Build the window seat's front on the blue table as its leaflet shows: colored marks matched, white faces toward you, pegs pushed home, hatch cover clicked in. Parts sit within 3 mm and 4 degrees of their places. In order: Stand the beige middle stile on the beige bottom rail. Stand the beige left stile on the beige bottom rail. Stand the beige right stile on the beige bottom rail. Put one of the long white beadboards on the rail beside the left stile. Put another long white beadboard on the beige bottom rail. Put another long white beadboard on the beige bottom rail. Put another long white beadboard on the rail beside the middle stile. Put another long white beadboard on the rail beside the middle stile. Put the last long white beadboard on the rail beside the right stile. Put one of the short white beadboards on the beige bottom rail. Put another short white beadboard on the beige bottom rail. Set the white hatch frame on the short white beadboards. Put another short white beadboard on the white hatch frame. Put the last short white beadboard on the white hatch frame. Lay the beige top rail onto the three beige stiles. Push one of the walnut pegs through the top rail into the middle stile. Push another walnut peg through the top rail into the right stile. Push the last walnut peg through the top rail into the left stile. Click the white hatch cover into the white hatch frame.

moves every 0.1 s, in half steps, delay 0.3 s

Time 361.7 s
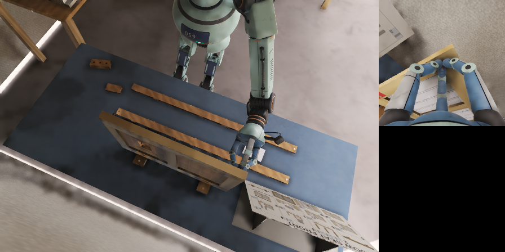C568 R543678290462501408420450533002t500493646i509506646m492505646e545610398

Rt501511494i481492488m517492490
Rt500505497i491496495m508496496
Rt500499500i501500500m499500500
Rt500497500i502501500m498501500
Rt500496500i504502500m496502500
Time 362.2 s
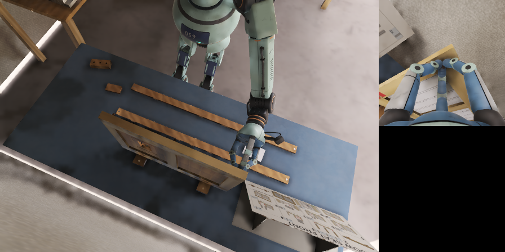C568 R543678290462501408420450533002t500493646i509506646m492505646e545610398

R498502498t500493500i505503500m495503500
Rt500492500m495503500
Rt500492501i501500501m495503501
Rt500494501m495503501
Rt500498501i499500500m498501501
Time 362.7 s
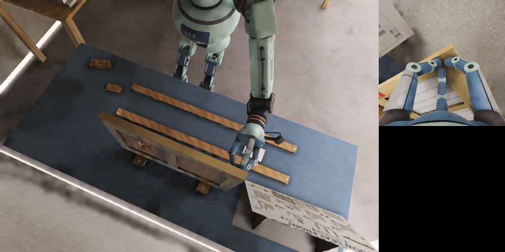C568 R543678290462501408420450533012t500488646i514508646m489507646e545610398

Rt500506498i492496496m508496497
Rt500514494i485491490m516490491
Rt500518491i480488486m522487486
Rt500496502i505503503m495503503
Rt500492504i506504505m493505504
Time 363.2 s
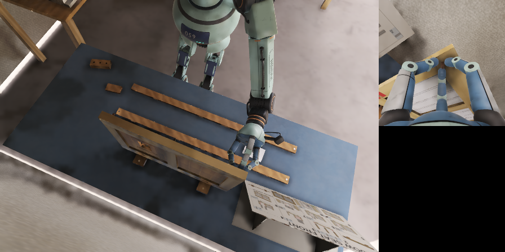C568 R543679290462501408420450533012t500485645i511507645m488507645e545610398

Rt500491504i507505505m492505504
R500500500t500493503i504503502m494504503
R502498502t500488502i509506501m489506502
R508500519t500487501i510506500m488507501
R516502538502498500500t500488500i506503499m489507500
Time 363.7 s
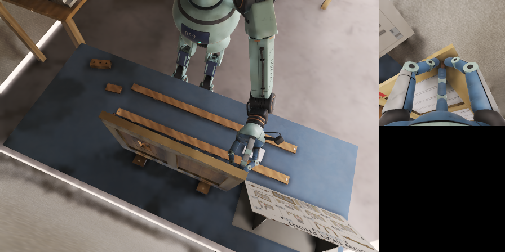C568 R543679290462501408420450533016t500484647i513508647m487508646e545610398

R526508557512492499500t500499499i502501499m497501499
R532516560522482498500t500504499i499499500m502498499
R532530545536472500500m504497499
R525542527546464499500t500503499
R526550521552458499500m502499500
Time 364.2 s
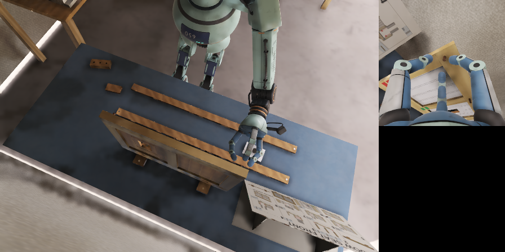C568 R548680300466507406418448525039t500472647i521512647m475514647e547605401

R528552523554456501500
R530554523552456503500
R532556523554458505500
R534558523556462506500
R536560524556466504500
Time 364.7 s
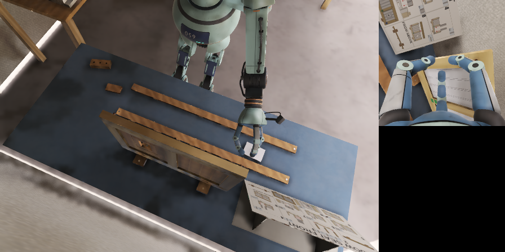C568 R556693308499547412419448473032t500476646i521512647m479512647e540591406

R536564524556472500500
R538564524559476498500
R540562524556472508500
R540560522549462517500
R538560522542456524500
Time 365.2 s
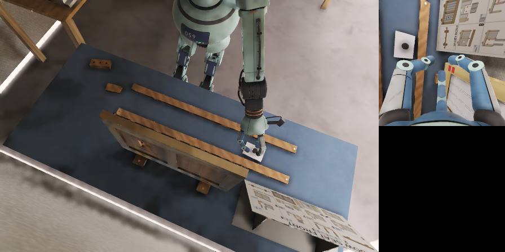C568 R566712316520584449436472429032t500476646i521512647m479512647e536593404

R536558522535456530500
R532560519529462531500
R526560517521470526500
R513552511513482515500
R504538504
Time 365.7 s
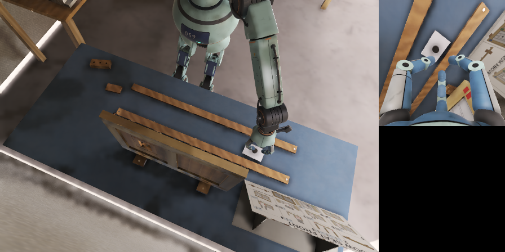C568 R576728324509599492470496405032t500476646i521512647m479512647e544614396

R500520500500500502500
hold
hold
R500502500
R498524500498500500500
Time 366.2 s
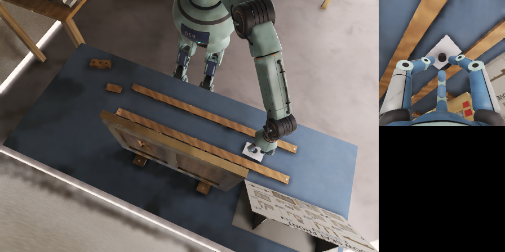C568 R578738326499600501481501402032t500476646i521512647m479512647e551631394

R498546498
R500550498498500502500
R500540498
R500522500
hold
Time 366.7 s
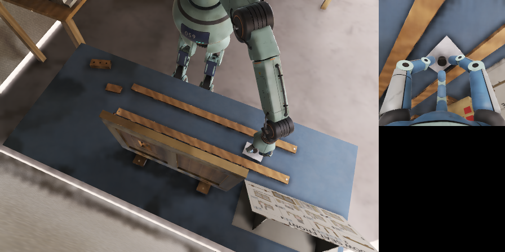C568 R578745326499600500481500402032t500476646i521512647m479512647e551634394

hold
hold
Rt500504500i495497499m504498500
hold
Rt500504500i495497500m505498500
Rt500504500i496498500m505497500
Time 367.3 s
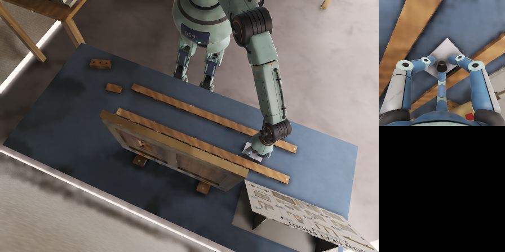C568 R578749326498600499481499402032t500476646i520512647m479512647e551639394

Rt500504500i496498500m505497500
Rt500504500i495498500m501500500
Rt500500501i499500499m502499499
Rt500503498i494497497m507496496
Rt500506496i491495494m511493494
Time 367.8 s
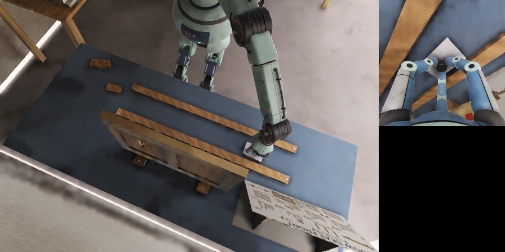C568 R578749326498600499481499402019t500482647i515508647m484509647e551639394

Ri491495495m511494495
Rm510495496
Rt500506498
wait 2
R498476500
R494452499498502498500
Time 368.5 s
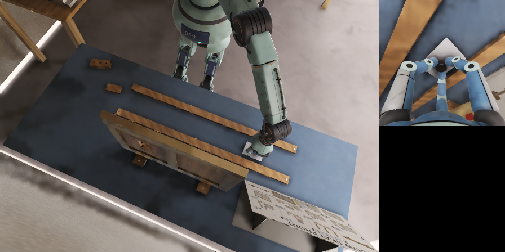C568 R578749326498600499481499402017t500483646i514507646m485508647e551639394

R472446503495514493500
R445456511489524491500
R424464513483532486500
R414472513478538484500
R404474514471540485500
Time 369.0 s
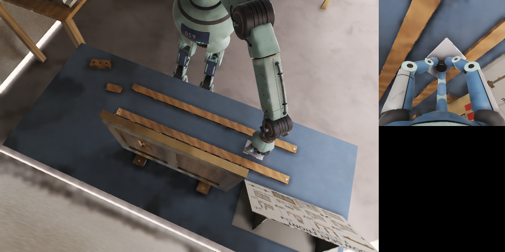C568 R576741326500600497476497403017t500483646i514507646m485508647e549629394

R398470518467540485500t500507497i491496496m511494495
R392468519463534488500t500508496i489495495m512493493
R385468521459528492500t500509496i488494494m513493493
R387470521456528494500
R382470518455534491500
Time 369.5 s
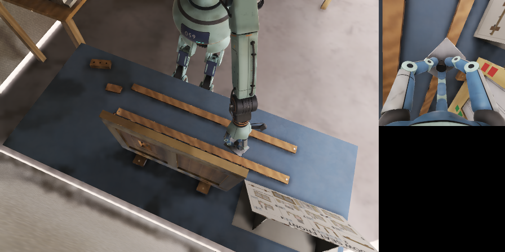C568 R551732329510595471443482420017t500483646i514507646m485508647e532603398

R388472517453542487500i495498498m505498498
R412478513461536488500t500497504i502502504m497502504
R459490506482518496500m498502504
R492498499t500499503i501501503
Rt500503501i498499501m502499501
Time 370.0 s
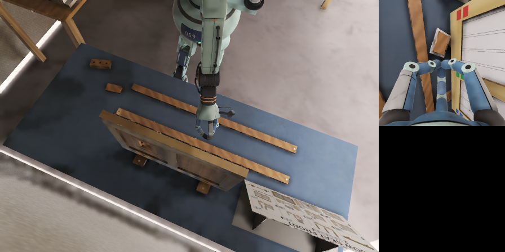C568 R520723333503574433419462455000t500490643i506503642m494503642e516594402

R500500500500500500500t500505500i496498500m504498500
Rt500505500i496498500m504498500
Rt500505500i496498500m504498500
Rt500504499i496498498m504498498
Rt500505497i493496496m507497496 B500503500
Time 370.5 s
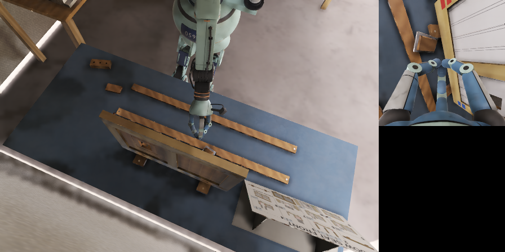C568 R515721333499569428415461464002t500490647i507504647m493504647e514594402

Rt500506497m507496496 B500508500
B500513500
Rt500505498 B500518499
B500523499
B500527499
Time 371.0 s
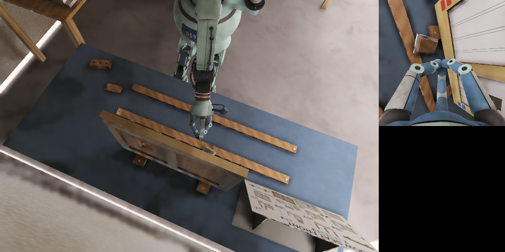C568 R517721333499569427415461464000t500492647i506504647m494504647e515594402

B500530500
B501532500
B501534499
B500535499
B500536499
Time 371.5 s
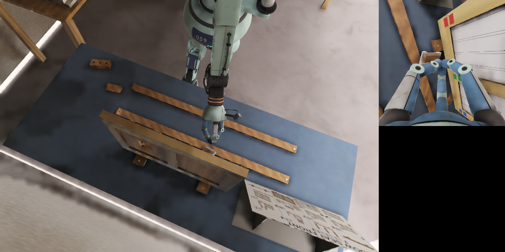C568 R530721327499569427415461464000t500492647i506504647m494504647e527594397

B500535499
Rm506496497 B500534499
B500532499
Ri494496497 B501529499
B501525499
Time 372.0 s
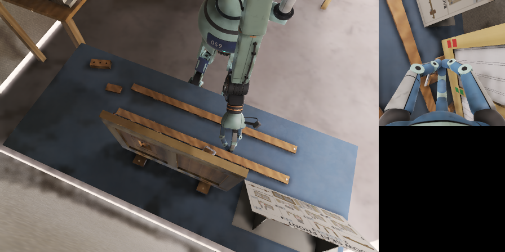C568 R547721319498569428415461465000t500492647i506504647m494504647e545594389

B500520500
B500516500
B500511500
B500506500
hold
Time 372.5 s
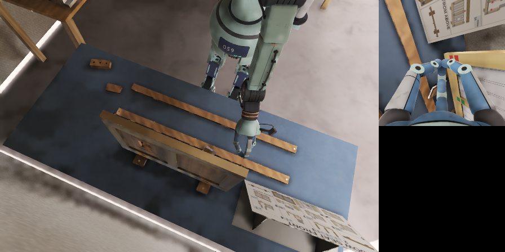C568 R560721314498569428415461465000t500492647i506503648m494503648e558594383

Rt500504497
hold
Rm505497496
Rt500505498
Ri495497497m505497497
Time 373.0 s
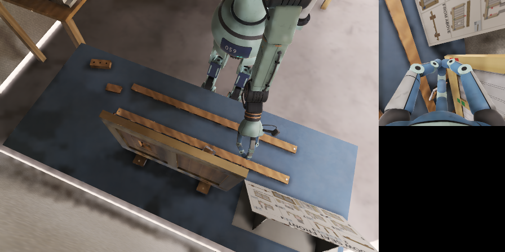C568 R561721313498569428415461465000t500492647i506503648m494503647e561594382

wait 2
R498502500505490507500t500503498i497498497m503498497
R494504499511480515500t500495499i505502499m496502499
R492506501518468524500t500486500i513507500m487507500
R490508501523458530500t500484500i516509500m485509500
R486510501529454533500i512507500
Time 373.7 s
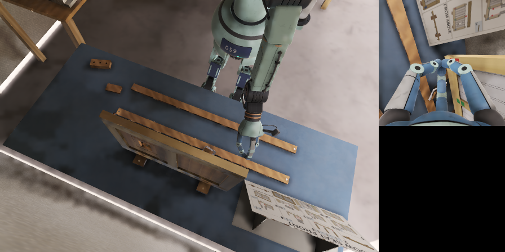C568 R561721313499570429417460462000t500492647i506503647m493503647e561594382

R486514501535456530500
R484518500542472522500m498502500
R480520500549488517500
R484518500548484519500
R484514500544470523500i499500500
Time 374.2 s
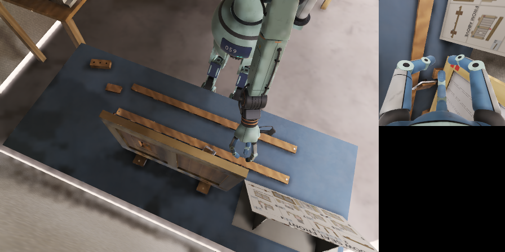C568 R558725314502585447451455426032t500476647i521511646m479512646e558592383

R488514503538458526500
R492512501532450525500
R494510499530448525500
R492510501532448525500
R492512501532448525500
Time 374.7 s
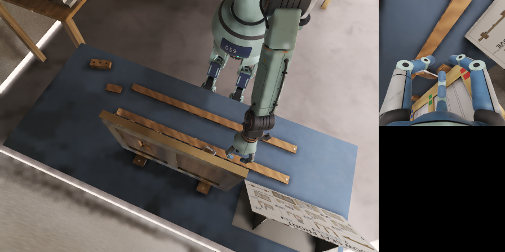C568 R553730315490598484480483404034t500475647i521512646m478512646e561599379

R494512499532450523500
R494512501534452525500
R494512501538452526500
R494512501538454526500
R494514501539454528500
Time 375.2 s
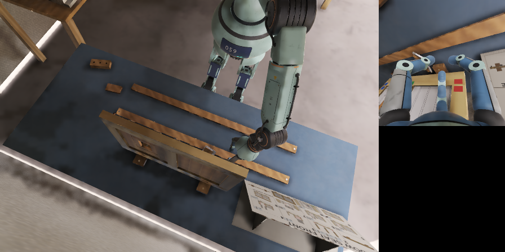C568 R550732316471596504530513405033t500475647i521512646m478512646e566610374

R494514501541458528500
R494514501543460528500
R492516503543464530500
R491518505545466531500
R485520507543472530500
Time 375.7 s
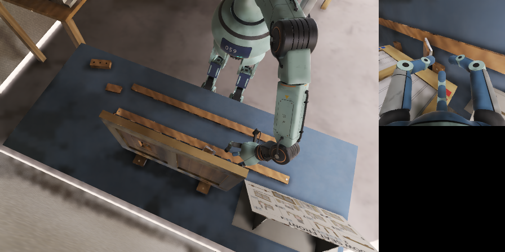C568 R548735316443580518557554439033t500475647i521512646m478513646e575627369

R479522506535478528500
R473522509520488518500
R471520509507496507500
R481512506
hold
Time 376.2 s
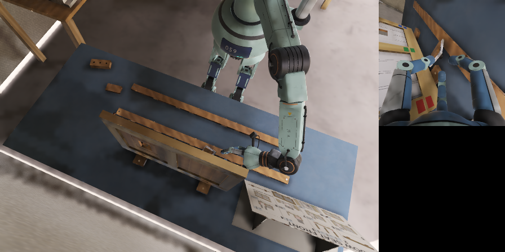C568 R543739318419552526550585484033t500475647i521512646m478513646e582653369

hold
R484508502494498497500
R465516507490498497500
R461520508
R467520507
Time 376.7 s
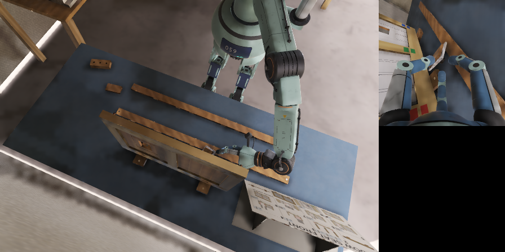C568 R539741319417549526547587488033t500475647i521512646m478513646e580656369

R481512504
hold
R500500502
hold
hold
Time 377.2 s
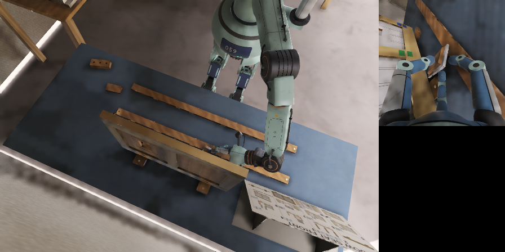C568 R531746320417551523549586484033t500475647i521512646m478513646e575654368

Rt500505500i496498500m504498500
hold
Rt500505500i496498500m504498500
Rt500505500i496498500m504498500
Rt500505500i496498500m504498500
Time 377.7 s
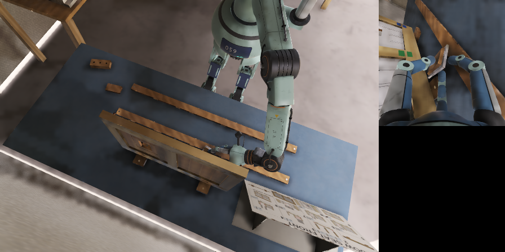C568 R531746321417551523549586484030t500477647i519511646m480512646e575653368

Rt500505500i496498500m504497500
Rt500500499i500499500m504497500
Rt500502499i499499500m500499500
Rt500507497i494495497m506496497
Rt500513495i487492493m511493494
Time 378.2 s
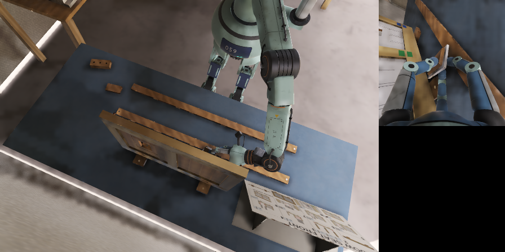C568 R531746321417551523549586484019t500483647i515509647m485509647e575653368

Rt500515493i484490490m515491491
Rt500515493i487490492m512491492
Ri493490494m507490494
Ri495490495m505490495
Ri496489495
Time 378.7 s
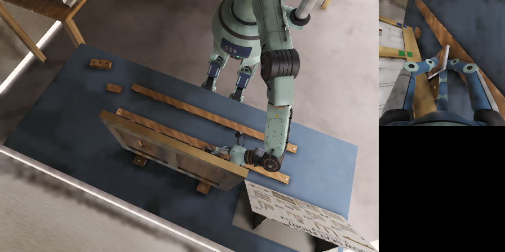C568 R531746321417551523549586484009t500484647i507508644m493508644e575653368

R500498500
R500480500i496488496m504489496
R502460500498500500500
R508446503486506501500i497489496m503489496
R516444506469514505500i491492494m509493494
R523454510455522508500
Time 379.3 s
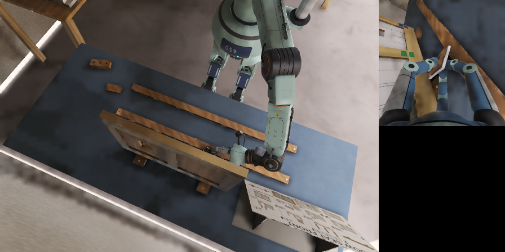C568 R531743320417551523549586484008t500483647i507507644m493507644e575651368

R529464513447528507500
R529470511443530506500
R529470511441530506500
R529474513441530504500
R529476513439532504500
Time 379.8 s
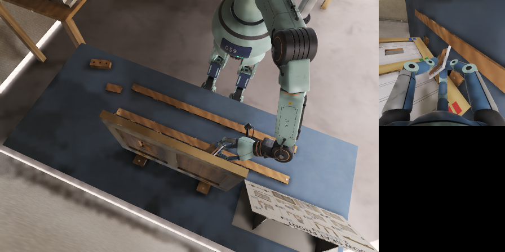C568 R537730323418555517539575446008t500484647i506507644m493508644e578632369

R529482513441534504500
R529486511441534502500
R529490511441534502500
R529496513443534504500
R529502513443534504500
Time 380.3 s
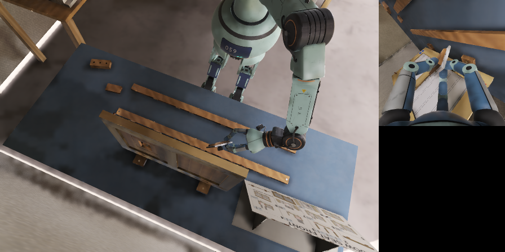C568 R545724326419559508514532406008t500484647i506507644m493508644e582619372

R529510513443534504500
R529514513443532506500
R529518515443532506500
R529522513441530504500
R529524513439530506500
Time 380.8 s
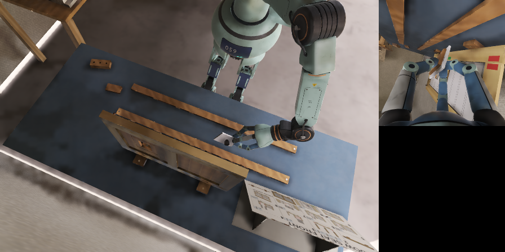C568 R553725329419558501483477404008t500484647i506507644m493507644e587615374

R529526513439530504500
R529528513441528502500
R525534511450522501500
R517538508460516500500
R510540505476510500500
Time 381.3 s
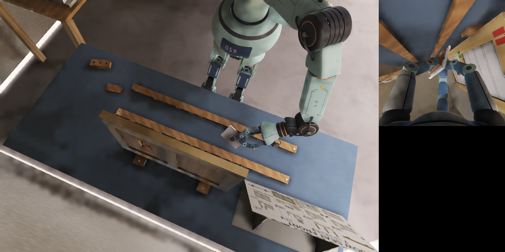C568 R560731333415553493461430440008t500484647i506507644m493507644e595620374

R504534502
R500520500
R500508500
hold
hold
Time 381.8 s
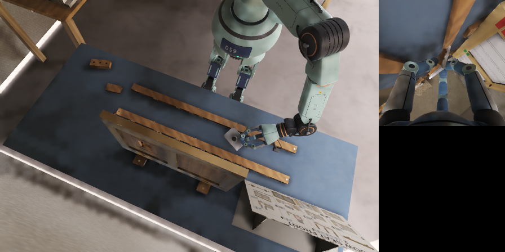C568 R564740334414550489456418463008t500484647i506507644m493507644e599630374

R498504498503502492500
R498510496507504487500
R496514496510504483500
R496516496510504483500
R498514498507504487500
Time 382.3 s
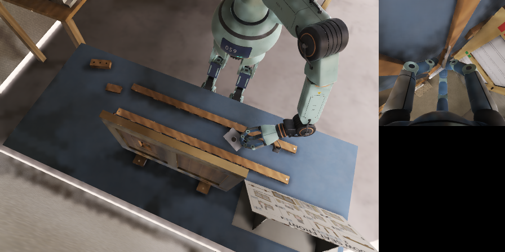C568 R564742334416554491453420462008t500484647i506507644m493507644e599630374

R500512500
R500508500
R500504500500500498500
R500500500
hold
